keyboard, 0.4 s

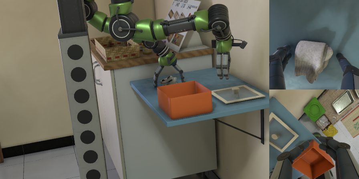R 301 445 1529, 0 100 0, -42 0 -91, 24, tips 0 -21 145, 12 20 146, -12 20 146. L 113 590 1974, 0 100 -1, 100 0 8, 122, tips 0 70 145, 12 -69 147, -12 -69 146. Base. Camera 611, -3 30 95, 99 10 0

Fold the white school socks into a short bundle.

L> f4 w1 x21 thumb 0 -11 0 index 0 12 0 middle 0 12 0
